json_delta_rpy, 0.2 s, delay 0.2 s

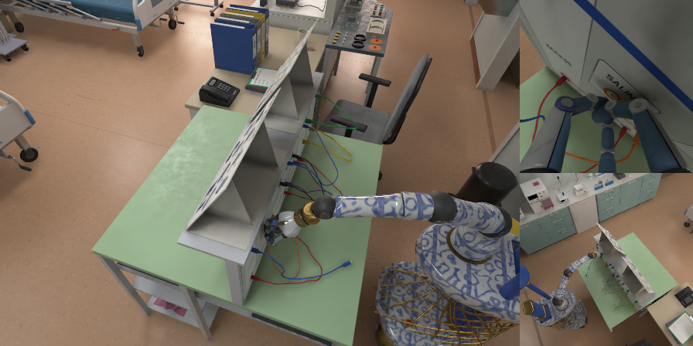R 776 320 190, 67 23 -70, 30 -95 -3, 1, tips 0 -3 135, -9 -7 120, -7 8 136. Base. Camera 578 868 1185, 25 -61 -75, -93 -37 0

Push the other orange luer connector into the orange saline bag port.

{"arm": {"position": {"x": -13.1, "y": -0.3, "z": 0.8}, "grip": 0.00, "thumb": {"thumb_x": 0.0, "thumb_y": -1.0, "thumb_z": 1.2}, "index": {"index_x": 1.1, "index_y": 0.5, "index_z": 0.8}, "middle": {"middle_x": -2.0, "middle_y": 1.4, "middle_z": 2.6}}}
